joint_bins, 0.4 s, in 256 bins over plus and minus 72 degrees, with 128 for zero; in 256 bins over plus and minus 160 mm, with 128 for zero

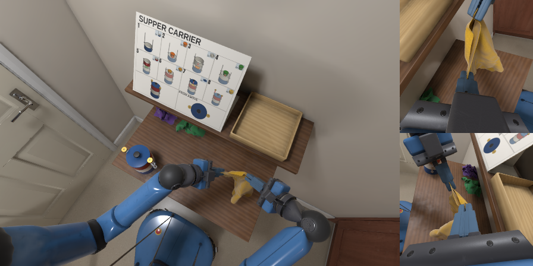R joints 18 5 119 56 -105 84, 488 -158 365, 33 74 -59, 87 0 49, 2. L joints -28 -3 121 14 -70 -50, 474 -54 306, 53 -54 -66, -85 -32 -42, 2. Torso joints 841. Base. Camera 293 -51 1037, 36 17 -92, 47 -88 2

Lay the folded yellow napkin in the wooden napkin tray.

131 128 125 134 129 123 5 126 136 131 121 108 116 8 128 128 128 128
